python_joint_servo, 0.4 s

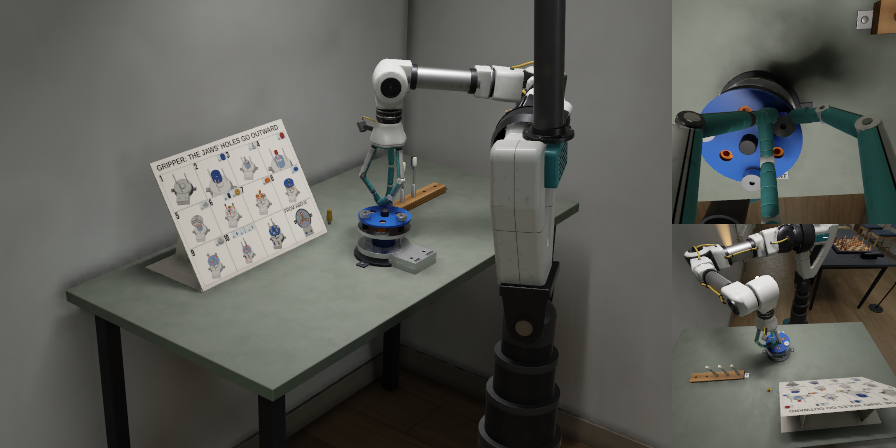R joints 25 85 -18 108 -94 94 -16, 413 -441 113, 1 -1 -100, -81 -58 0, 16, tips 0 -13 197, 9 7 197, -6 -18 191. Torso joints 305. Base. Camera -203 1749 1043, 29 -87 -40, -95 -32 1
arm.servo_j([0.433, 1.490, -0.309, 1.892, -1.645, 1.638, -0.279])
arm.gripper.move(0.016)
arm.move_thumb(0.000, -0.013, 0.197)
arm.move_index(0.009, 0.007, 0.197)
arm.move_middle(-0.006, -0.018, 0.191)
torso.move(0.305)
base.move(0.000, 0.000, 0.000)

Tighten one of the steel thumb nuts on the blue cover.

arm.servo_j([0.427, 1.502, -0.308, 1.903, -1.625, 1.635, -0.224])
arm.gripper.move(0.044)
arm.move_thumb(0.000, 0.019, 0.183)
arm.move_index(-0.028, -0.016, 0.176)
arm.move_middle(0.027, -0.016, 0.178)
base.move(0.000, -0.001, 0.000)
